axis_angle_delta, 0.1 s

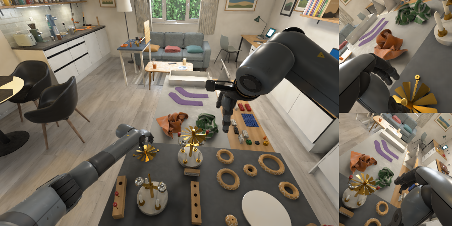R 539 -91 484, 0 0 -100, 100 0 0, 96, tips 17 -13 122, 29 106 123, 6 107 125, -18 107 121. L 695 253 87, 2 -1 -100, -94 35 -2, 54, tips 16 -11 124, 27 -82 125, 6 -82 125, -13 -40 66. Base. Camera 136 15 791, 78 14 -62, 17 -98 0

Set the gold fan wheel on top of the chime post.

right position: -0.1 0.0 0.0
left position: 0.2 0.9 -0.7; rotation: 0.62 -0.39 0.68 0.9; gripper: 5.4; thumb: 0.0 0.0 0.0; index: 0.0 0.1 0.0; middle: 0.0 0.0 0.0; ring: 0.0 0.0 0.0
base: 0.0 0.0 0.0
